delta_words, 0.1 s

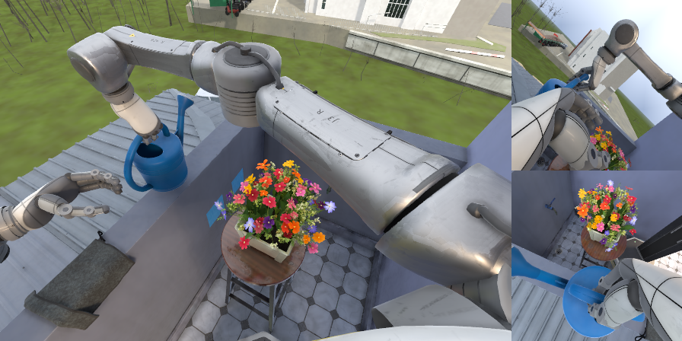R -315 417 530, -40 79 47, 68 60 -42, 0, tips 18 48 132, 25 57 135, 6 49 132, -11 55 130. L -307 387 275, 99 16 2, 2 0 -100, 45, tips 14 -20 134, 25 -81 136, 6 -81 135, -11 -81 131. Head -17 48. Camera 1597, 0 75 67, 100 0 0

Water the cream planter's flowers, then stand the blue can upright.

R left 7 down 15 away 5 ccw 1t492522489i496481491m500498499r500498499 L right 0 open 1t500500500i500500500m500501501r500500500
